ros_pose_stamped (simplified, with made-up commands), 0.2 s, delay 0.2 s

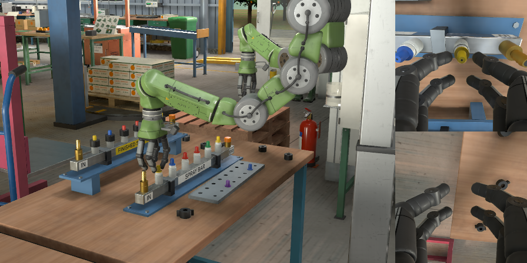R 433 -495 204, 0 0 -100, 0 100 0, 28, tips 18 -22 147, 18 21 147, -18 21 147, -18 -21 147. L 525 247 111, 0 0 -100, 17 99 0, 25, tips 18 22 146, 18 -19 146, -18 -16 146, -18 16 146. Base. Camera -148 1669 633, 34 -91 -26, -94 -35 0
right_pose: {position: {x: 0.4327, y: -0.4954, z: 0.2045}, orientation: {x: 0.000, y: 1.000, z: -0.001, w: 0.000}}
right_gripper: {position: 0.0275}
right_thumb: {thumb_x: 0.0184, thumb_y: -0.0220, thumb_z: 0.1468}
right_index: {index_x: 0.0184, index_y: 0.0215, index_z: 0.1466}
right_middle: {middle_x: -0.0184, middle_y: 0.0215, middle_z: 0.1466}
right_ring: {ring_x: -0.0184, ring_y: -0.0215, ring_z: 0.1466}
left_pose: {position: {x: 0.5247, y: 0.2465, z: 0.1112}, orientation: {x: -0.084, y: -0.997, z: 0.000, w: 0.000}}
left_gripper: {position: 0.0251}
left_thumb: {thumb_x: 0.0184, thumb_y: 0.0217, thumb_z: 0.1460}
left_index: {index_x: 0.0184, index_y: -0.0194, index_z: 0.1462}
left_middle: {middle_x: -0.0184, middle_y: -0.0159, middle_z: 0.1462}
left_ring: {ring_x: -0.0184, ring_y: 0.0159, ring_z: 0.1460}
base: {forward: 0.0000, left: 0.0000, turn_left: 0.000}

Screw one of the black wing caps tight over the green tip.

right_pose: {position: {x: 0.4365, y: -0.4907, z: 0.1995}, orientation: {x: -0.026, y: 1.000, z: -0.001, w: 0.000}}
right_gripper: {position: 0.0324}
right_thumb: {thumb_x: 0.0184, thumb_y: -0.0240, thumb_z: 0.1468}
right_index: {index_x: 0.0184, index_y: 0.0245, index_z: 0.1466}
right_middle: {middle_x: -0.0184, middle_y: 0.0245, middle_z: 0.1466}
right_ring: {ring_x: -0.0184, ring_y: -0.0245, ring_z: 0.1467}
left_pose: {position: {x: 0.5248, y: 0.2461, z: 0.1167}, orientation: {x: -0.084, y: -0.997, z: 0.000, w: 0.000}}
left_gripper: {position: 0.0284}
left_thumb: {thumb_x: 0.0184, thumb_y: 0.0228, thumb_z: 0.1470}
left_index: {index_x: 0.0184, index_y: -0.0216, index_z: 0.1461}
left_middle: {middle_x: -0.0184, middle_y: -0.0221, middle_z: 0.1460}
left_ring: {ring_x: -0.0184, ring_y: 0.0223, ring_z: 0.1459}
base: {forward: 0.0001, left: 0.0000, turn_left: 0.000}
